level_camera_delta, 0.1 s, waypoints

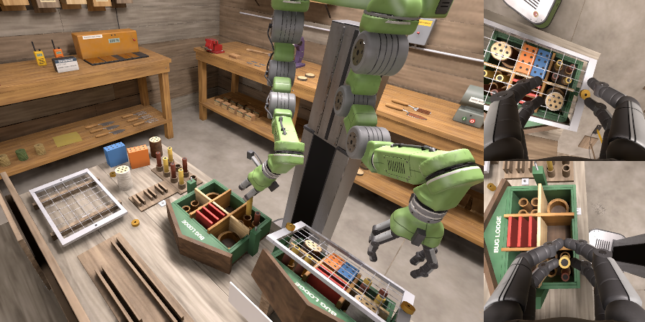R 63 610 695, -36 87 34, 69 0 73, 0, tips 18 -7 146, 18 6 146, -18 16 146, -18 -16 146. L 390 519 384, 0 100 0, 90 0 -44, 70, tips 19 43 147, 18 -43 147, -18 -43 147, -18 43 147. Base. Camera 1581, 4 57 82, 100 -7 0

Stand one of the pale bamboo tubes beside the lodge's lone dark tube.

R499515502500500500501t500502499i500497499m500496499r500504499 L500500500500500500500t500500500i500500500m500500500r500500500 B500500500
